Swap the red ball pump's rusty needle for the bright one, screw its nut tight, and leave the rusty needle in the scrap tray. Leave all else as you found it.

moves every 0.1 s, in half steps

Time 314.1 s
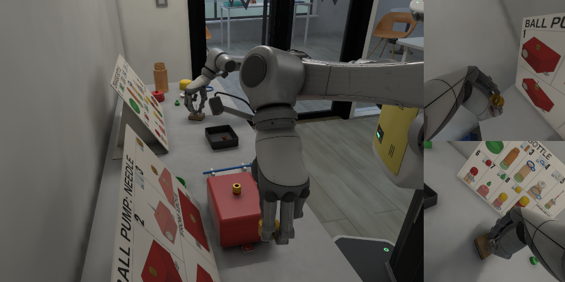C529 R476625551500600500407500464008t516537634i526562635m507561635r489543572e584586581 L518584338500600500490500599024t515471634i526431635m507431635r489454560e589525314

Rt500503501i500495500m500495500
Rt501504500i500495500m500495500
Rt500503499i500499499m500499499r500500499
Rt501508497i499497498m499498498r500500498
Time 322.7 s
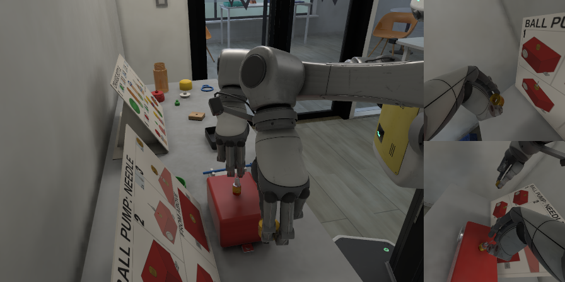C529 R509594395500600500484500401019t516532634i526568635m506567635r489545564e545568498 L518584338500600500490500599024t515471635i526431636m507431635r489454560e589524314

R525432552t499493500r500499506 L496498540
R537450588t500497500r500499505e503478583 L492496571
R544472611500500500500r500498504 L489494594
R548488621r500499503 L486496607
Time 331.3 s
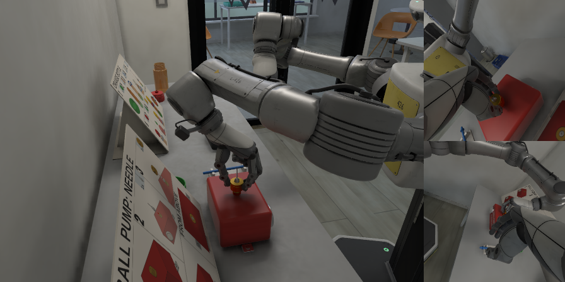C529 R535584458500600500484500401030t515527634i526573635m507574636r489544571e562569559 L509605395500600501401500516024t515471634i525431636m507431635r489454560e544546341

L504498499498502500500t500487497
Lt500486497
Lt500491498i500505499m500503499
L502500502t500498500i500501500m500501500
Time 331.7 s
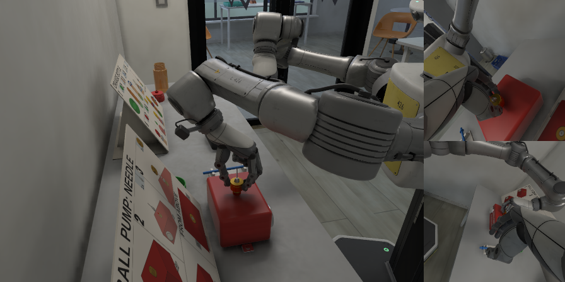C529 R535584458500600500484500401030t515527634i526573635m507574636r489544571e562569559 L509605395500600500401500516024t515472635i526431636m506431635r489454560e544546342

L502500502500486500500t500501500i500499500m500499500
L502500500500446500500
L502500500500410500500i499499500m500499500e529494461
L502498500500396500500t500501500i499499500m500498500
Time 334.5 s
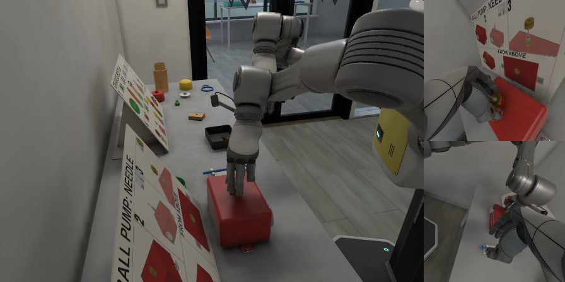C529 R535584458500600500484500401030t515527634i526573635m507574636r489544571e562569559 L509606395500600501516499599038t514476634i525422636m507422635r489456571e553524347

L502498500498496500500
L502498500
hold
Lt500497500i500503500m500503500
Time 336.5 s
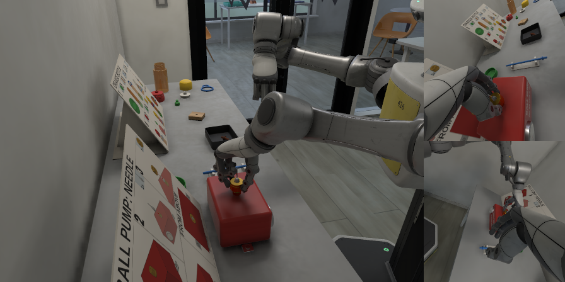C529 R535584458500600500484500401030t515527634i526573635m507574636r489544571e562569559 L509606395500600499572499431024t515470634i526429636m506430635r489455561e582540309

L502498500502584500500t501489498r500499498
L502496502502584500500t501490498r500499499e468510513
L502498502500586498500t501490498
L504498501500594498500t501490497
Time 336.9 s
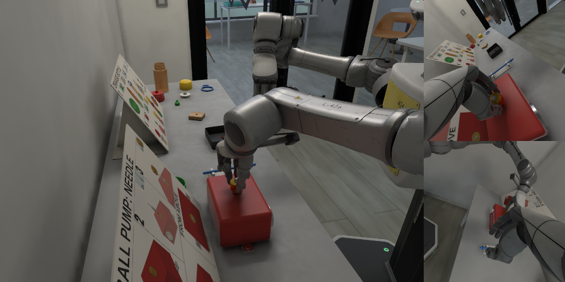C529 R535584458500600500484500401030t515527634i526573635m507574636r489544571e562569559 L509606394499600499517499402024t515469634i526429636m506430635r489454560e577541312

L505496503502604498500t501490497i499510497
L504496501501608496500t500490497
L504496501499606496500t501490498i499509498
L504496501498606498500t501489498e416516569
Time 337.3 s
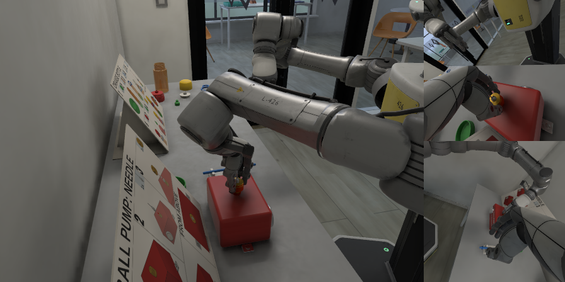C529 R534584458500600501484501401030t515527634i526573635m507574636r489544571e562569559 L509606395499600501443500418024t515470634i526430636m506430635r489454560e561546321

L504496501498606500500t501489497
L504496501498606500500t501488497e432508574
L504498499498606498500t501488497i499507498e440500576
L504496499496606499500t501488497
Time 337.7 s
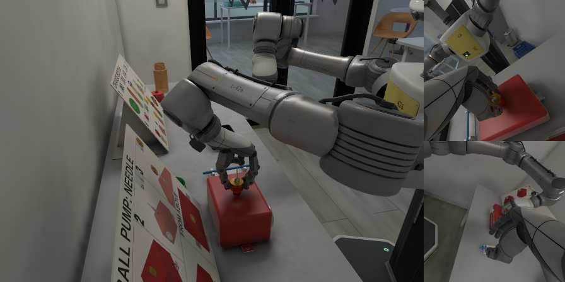C529 R535584458500600501484501401030t515527634i526573635m507574636r489544571e562569559 L509606395500600501401500483024t515471634i526431636m506431635r489454560e548547335

L504496499496592501500t501488497
L504496499498552500500t501488497e478504531
Lt501487497
L502496500498502500500t501487497
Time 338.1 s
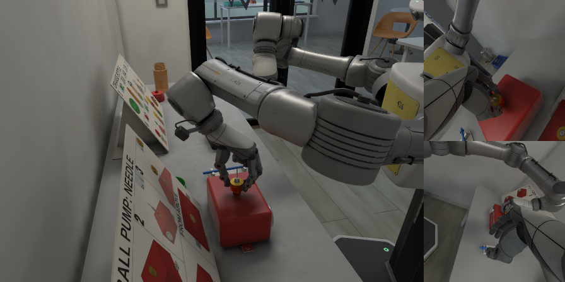C529 R535584458500600500484500401030t515527634i526573635m507574636r489544571e562569559 L509606395500600501401500516024t515471634i526431636m506431635r489454560e544548341

hold
Lt501492498i499504499m500503499
L502498500t500498500i500501500m500501500
L502500500500484500500t500501500i500499500m500499500
L502500500500446500500
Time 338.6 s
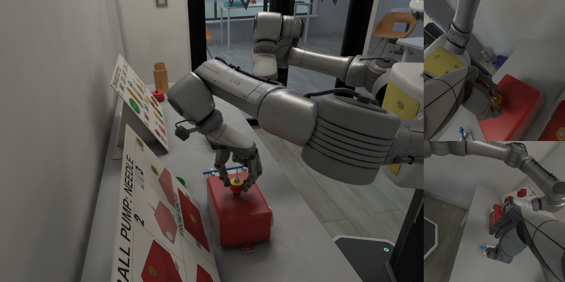C529 R535584458500600500484500401030t515527634i526573635m507574636r489544571e562569559 L509606395500600500401500512026t515473635i526430636m506430636r489453560e544548341

L504500499500410500500t500501500i500499500m500499500e529494461
L504498499500396500500t500501500i500499500m500499500
L502496500502394502500t499503500i500496500m500496500
L502496502502392502500t499505499i500492499m500493499r500502504e560488436
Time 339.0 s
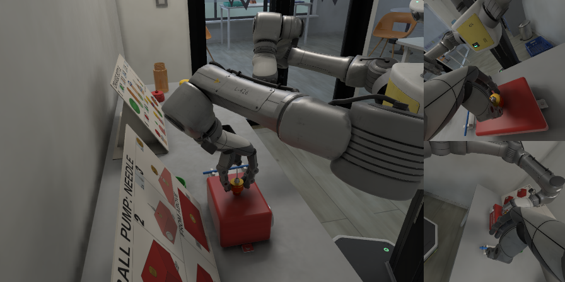C529 R535584458500600500484500401030t515527634i526573635m507574636r489544571e562569559 L509606395500600499412499453029t515474635i526429636m506428636r489453560e552546330

L502498500502392500500t500503500i499494500m500494500r500501506
L502496502502392502500m500497500r500501506
L502498502502392502500t500499500r500501506e578484443
L504496499502394502500r500501505
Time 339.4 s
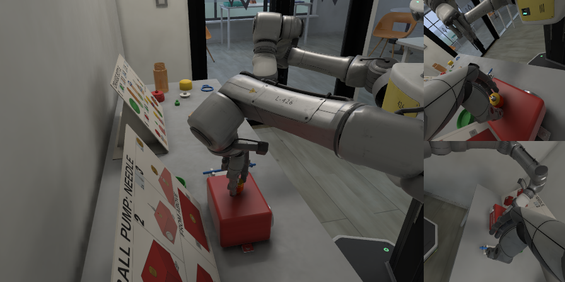C529 R535584458500600500484500401030t515527634i526573635m507574636r489544571e562569559 L509606395500600498471499404039t514477634i526422636m506422635r489455566e567543318

L504496499503396504500r500501504
L502498502503402504500
L503498504503408504500
L505496505502412502500e530496486
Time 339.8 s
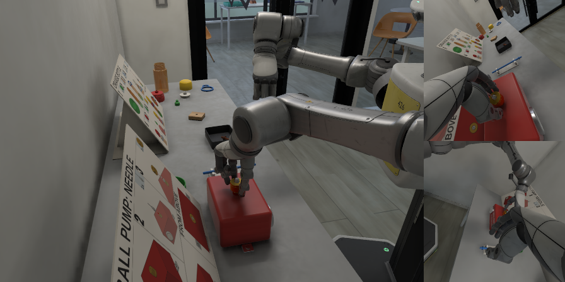C529 R535584458500600500484500401030t515527634i526573635m507574636r489544571e562569559 L509606394501600499550498414038t514477634i525422636m506422635r489456571e580541310

L506496507503412504500
L505496505501408504500
L505498503500402502500
L503498505500396502500
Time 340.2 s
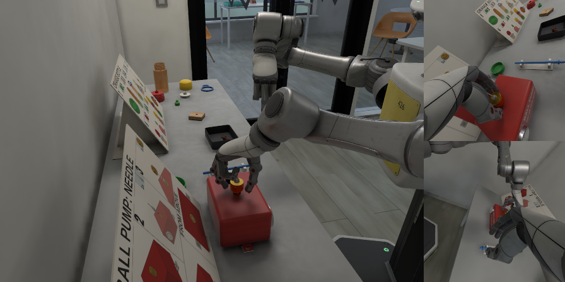C529 R535584458500600501484500401030t515527634i526573635m507574636r489544571e562569559 L509606394501600500594499465038t514477634i525422636m506422635r489456571e580541310

L501498506500394502500e432472555
L501498504498394502500
L503496504496394503500
L503498504496394501500e420458598
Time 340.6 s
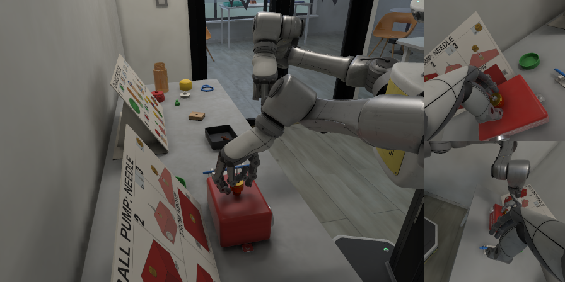C529 R535584458500600501484501401030t515527634i526573635m507574636r489544571e562569559 L509606394500600502591499541038t514477634i525422636m506422635r489456571e566535323

L503498504498394500500
L502496502498392498500e439464601
L502498502498392498500e449464599
L503496504496414499500e467460587
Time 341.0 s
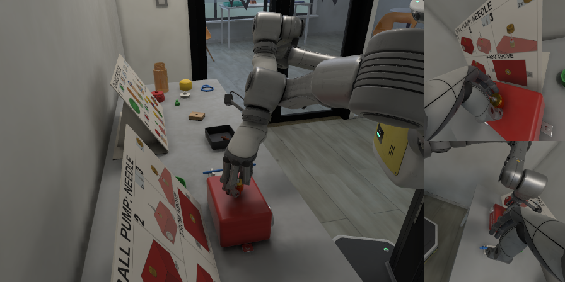C529 R535584458500600501484501401030t515527634i526573635m507574636r489544571e562569559 L509606394499600502536498593038t514477634i525422636m506422635r489456571e554527342

L505496503496454499500
hold
hold
L502498500500500500500
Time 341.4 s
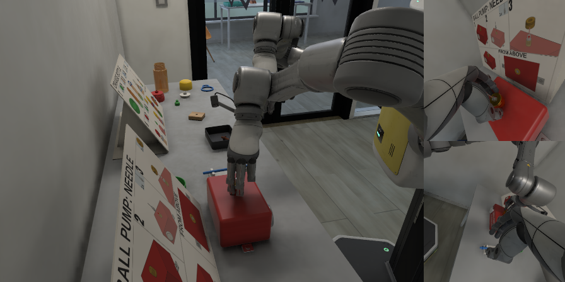C529 R535584458500600500484500401030t515527634i526573635m507574636r489544571e562569559 L509606395500600500516500599038t514477634i525422636m506422635r489456571e553523348

Lt501497500i500505500m500503500
L502498502500502500500t501493500i500508500m500506500
Lt502490500i500511499m500509500
L502498500500502500500t502489500i500507499m500511500
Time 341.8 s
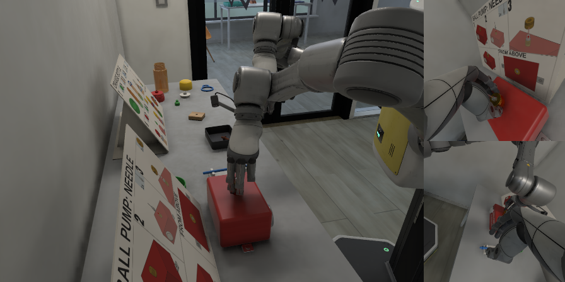C529 R535584458500600500484500401030t515527634i526573635m507574636r489544571e562569559 L509606395500600500517500599029t515472634i526428636m506426635r489456571e553523348

L502500500500522500500t500498499i500503499m500499499
L502500500500562500500t500494498i499504499m500499499r500500498
L502500500500594500500t501490497i499506498m500501498r500500497e535518433
L502498500500604502500t501489497m500503499r500500497
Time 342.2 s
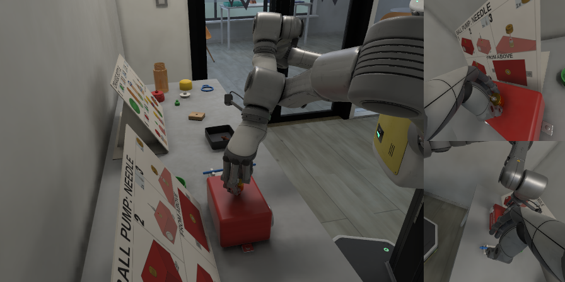C529 R535584458500600500484500401030t515527634i526573635m507574636r489544571e562569559 L509606395500600500553500585025t515471634i526429636m506429635r489456569e557525340

L504498499500606502500t501490497r500500497
L502498500502606502500t501489497i499508498m500504499r500500497
L502498500502608500500t501489497r500500497e573544409
L502498500502608502500t501489498r500499497
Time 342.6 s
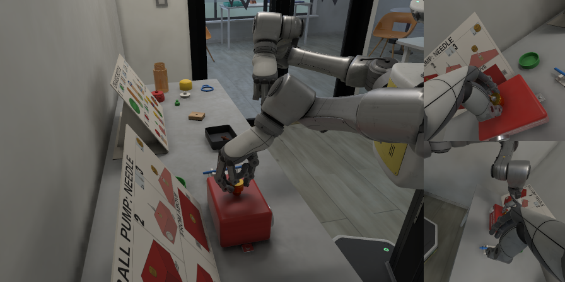C529 R535584458500600500484500401030t515527634i526573635m507574636r489544571e562569559 L509606395501600500597499522024t515470634i526430636m506429635r489456566e570534320

L504498501502606502500t501489498r500499497
L504498499502606502500t501489497r500499497
L502498502502602502500t500490497i498509498m500505498r500499497e539510473
L502498502502594500500t500490497
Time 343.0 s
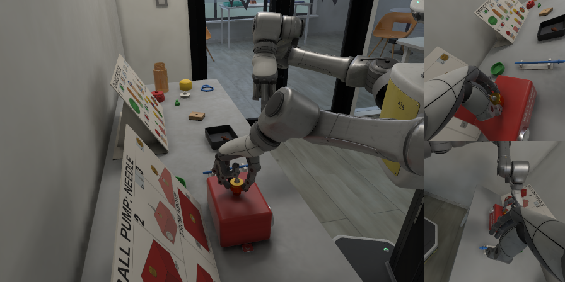C529 R535584458500600500484500401030t515527634i526573635m507574636r489544571e562569559 L509606395500600499585499448024t515470634i526429636m506429635r489455562e582539310

L502498500502588500500t500490498r500499499
L502498500502584500500t500490498r500499499
L502498500500584500500t500490498e462518512
L502498502500588500500t500490498
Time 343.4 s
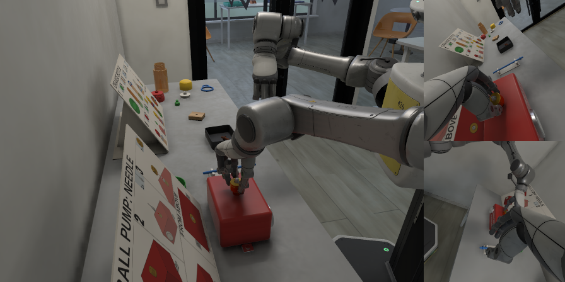C529 R535584458500600500484500401030t515527634i526573635m507574636r489544571e562569559 L509606395499600499538499408024t515470634i526429636m506429635r489454560e579540311

L504498501502598498500t500490498
L504496501502606498500t500490498
L502498502500608498500t500490498
L504498501500606498500t500490497e414516565
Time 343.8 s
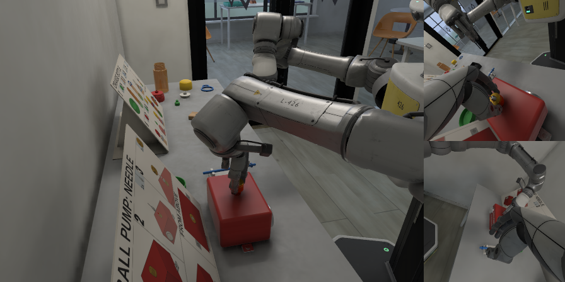C529 R534584458500600501484500401030t515527634i526573635m507574636r489544571e562569559 L509606395498600500465500406024t515470634i526429636m506429635r489454560e565545319

L504498501498604498500t500490497
L505496503498606498500t500490497
L502496502498606498500t500489497i499508498e432512574
L502498502498606500500t500488497i499507498m501503499e442498575
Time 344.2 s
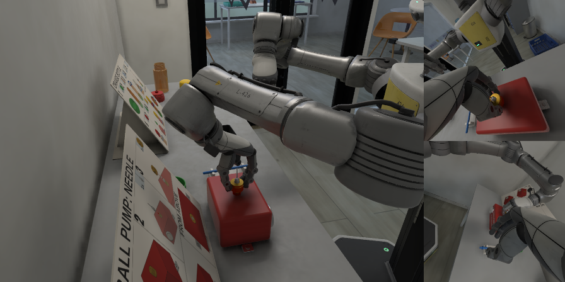C529 R535584458500600501484501401030t515527634i526573635m507574636r489544571e562569559 L509606395499600502409500458024t515471634i525431636m506430634r489454560e550547332

L504496501496606501500t500488497
L502496502496584501500t500488497
L502496502496544501500t500488497i500506498m500503499
Lt500487497
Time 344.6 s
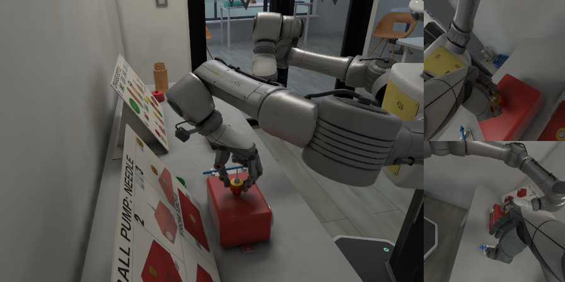C529 R535584458500600500484500401030t515527634i526573635m507574636r489544571e562569559 L509606395500600501401500515025t515471634i526431636m507430635r489454560e544548341

Lt500491498i499504499m500502500
Lt500490498i499505499m500502499
Lt500494499i499503500m500501500
L504498499500498500500t500499500i500501500
L502500500500478500500t500501500i500500499m500499500e504496497
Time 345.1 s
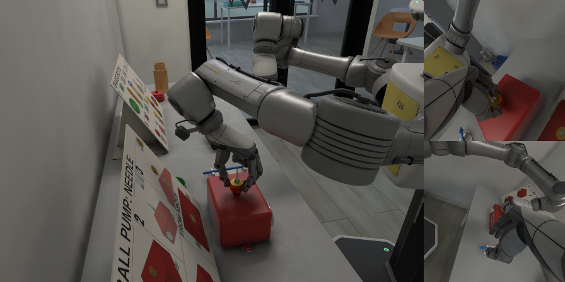C529 R535584458500600500484500401030t515527634i526573635m507574636r489544571e562569559 L509606395500600500401500516026t515472634i526431636m507429635r489454560e544548341

L502500500500438500500i500499500
L502498502500408500500i500499500m500499500e530494459
L502498500502396500500t500501500i500499500m500498500
L502498500502392502500t499504500i500496500m500496500e552490438
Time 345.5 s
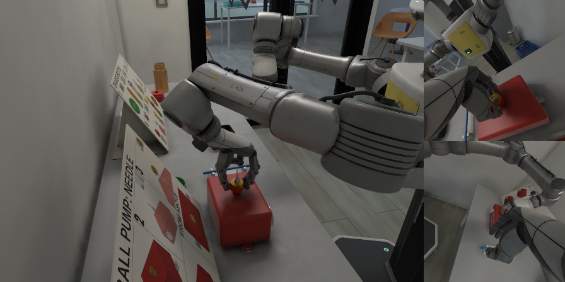C529 R535584458500600500484500401030t515527634i526573635m507574636r489544571e562569559 L509606395500600499409499459029t515473634i526429636m507428635r489454560e550546333

L504498499502392502500i500493500m500495500r500502505
L504496501502394502500t500502500e570486436
L502496500502394502500r500501507
L502496500502394502500r500501506
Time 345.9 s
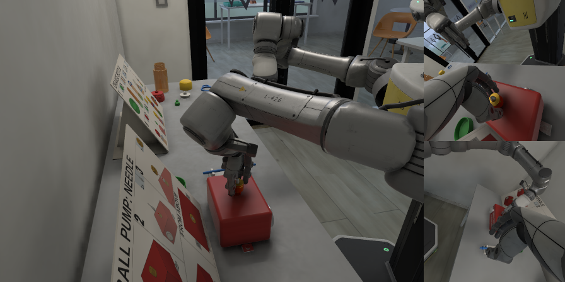C529 R535584458500600500484500401030t515527634i526573635m507574636r489544571e562569559 L509606395500600498465499406038t514477634i526422636m507423635r489456565e564543320

L502498500502392502500r500501505e578484451
L504498501502396502500r500501503
L505496503503406504500r500500502
L505496503503414504500
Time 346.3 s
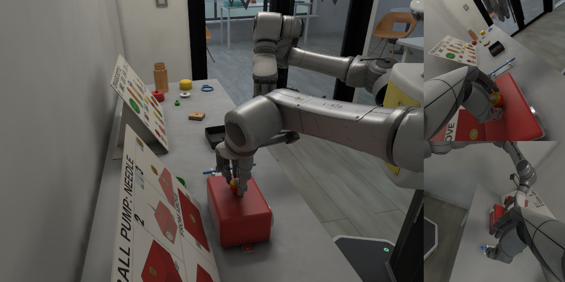C529 R535584458500600500484500401030t515527634i526573635m507574636r489544571e562569559 L509606394501600499539498408038t514476634i526422636m507423635r489457571e578540311

L505496503503416504500
L505498505501416504500
L503498505501412504500
L503498504500404502500e471490518
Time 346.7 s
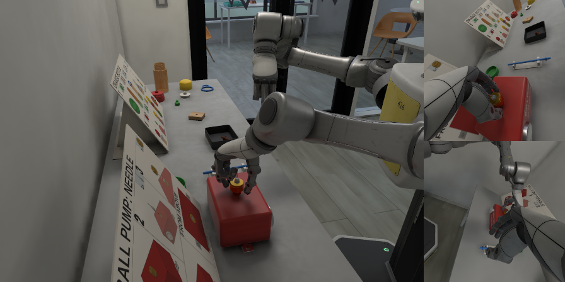C529 R535584458500600501484500401030t515527634i526573635m507574636r489544571e562569559 L509606394501600500585499448038t514476634i526422636m507423635r489456571e582541309

L503498504500396502500
L503496505498394502500
L501498504498394502500e421464574
L501498504498392500500
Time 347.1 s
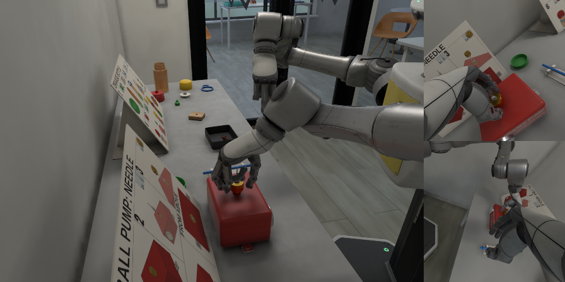C529 R535584458500600501484501401030t515527634i526573635m507574636r489544571e562569559 L509606395501600501599499513038t514476634i526422636m507423635r489456571e570536319

L503496504498392500500
L503496504496394501500e431460600
L502496502496394499500
L502496502496394499500e449470597
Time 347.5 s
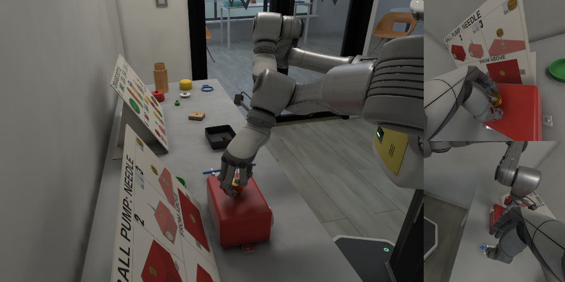C529 R535584458500600501484501401030t515527634i526573635m507574636r489544571e562569558 L509606394499600502553499585038t514476634i526422636m507423635r489456571e557528338

L503498504496414499500e464472581
L503496504496454499500
L504496501
hold
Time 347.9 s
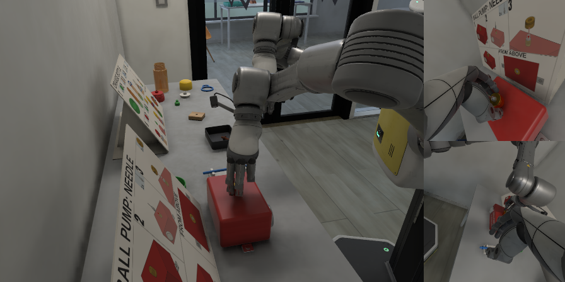C529 R535584458500600500484500401030t515527634i526573635m507574636r489544571e562569559 L509606395499600500516500599038t514476634i526422636m507423635r489456571e553524348

hold
L502498500500502500500t501496500i500505500m500503501
Lt501493500i500508500m500506501
L502498500500504500500t502490500i499511500m500509500
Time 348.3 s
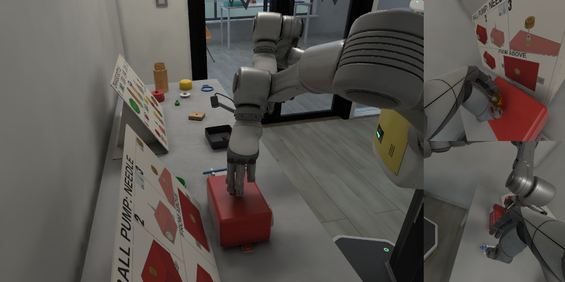C529 R535584458500600500484500401030t515527634i526573635m507574636r489544571e562569559 L509606395500600500516500599033t514474634i526425636m507424636r489456571e553524348

L502498500500510500500i499507499
L502500500500544500500t500501499i500502499m500506499
L502500500500582500500t501494498i499505498m500502499
L502500500500602500500t501489497i499507498m500503498r500500497e540524420
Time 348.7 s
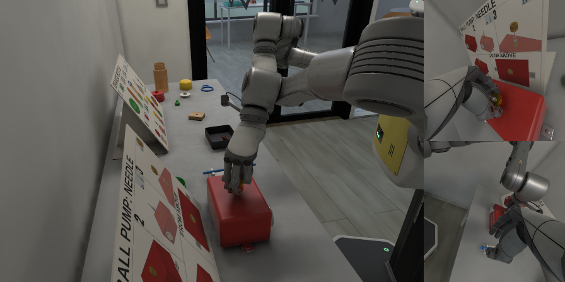C529 R535584458500600500484500401030t515527634i526573635m507574636r489544571e562569559 L509606395500600500547500588026t515473634i526430636m507431636r489456571e556526341

L502498502502606502500t501485497i499508498m500505498
L502498502502608502500t501485497r500500497
L502498502502606502500t501487497r500500497e569544408
L504498501502606502500t501487497r500500497
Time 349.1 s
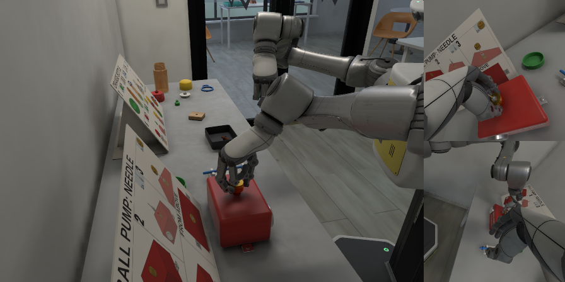C529 R535584458500600500484500401030t515527634i526573635m507574636r489544571e562569559 L509606395500600500595500530024t515471634i526430636m507430636r489456567e568534322

L504498501502606502500t501487497r500500497
L504498501502608500500t501488497r500499497
L504498501502606500500t501488497i498509498r500499497e550514465
L504498501502598502500t501489497m499507497r500499497
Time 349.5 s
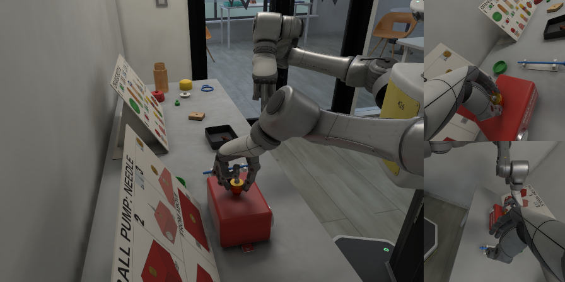C529 R535584458500600500484500401030t515527634i526573635m507574636r489544571e562569559 L509606395500600499589499454024t515470634i526429636m507430636r489455563e581540310

L504498501502590502500t501489497r500499497
L502498502502584500500t501489497
L502498502502584498500t500489497r500499499e468508513
L502498502500586498500t500489497r500499499e450522517
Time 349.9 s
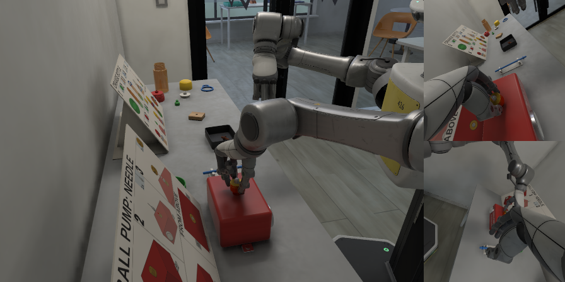C529 R535584458500600500484500401030t515527634i526573635m507574636r489544571e562569559 L509606394499600499544500410024t515470634i526429636m506430635r489454561e580540311

L504498501500594498500t500489497
L504498501502602498500t500489497
L504498501501606496500t500489498m501507498
L504496501499606496500t500489498e413516563
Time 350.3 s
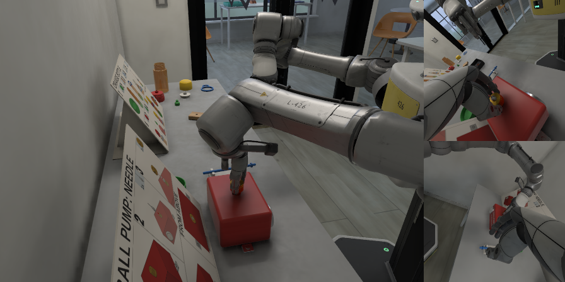C529 R535584458500600500484500401030t515527634i526573635m507574636r489544571e562569559 L509606395499600500473500404024t515470634i526429636m506430635r489454560e566545317

L504498501498606498500t500489497
L504498501498606498500t500489497e421516572
L504498501498606498500t500488497
L504498499498606500500t500487497i499508498e438498576
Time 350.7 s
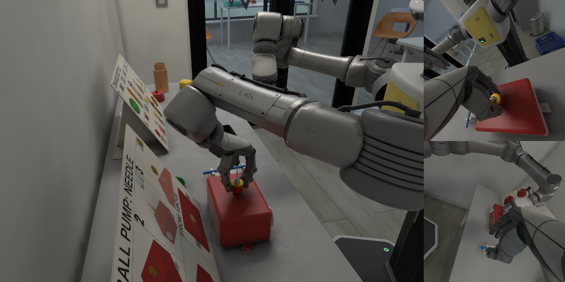C529 R535584458500600501484500401030t515527634i526573635m507574636r489544571e562569559 L509606395499600501413500451024t515471634i525431636m507430636r489454560e551548331

L504498499498606500500t500487497m500505498
L502496500496598501500t500487497
L502496500496562499500t500487497i499507498
Lt500487497
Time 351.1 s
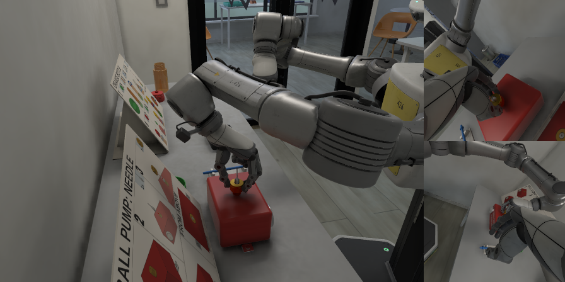C529 R535584458500600500484500401030t515527634i526573635m507574636r489544571e562569559 L509606395500600501401500515024t515471635i526431636m507431636r489454560e544548341

Lt500487497
Lt500487497
Lt500490498i499505499m500504499
L502498500t500497499i500502499m500501499
L502500500500490502500t500501500i500499500m500499500e500496502
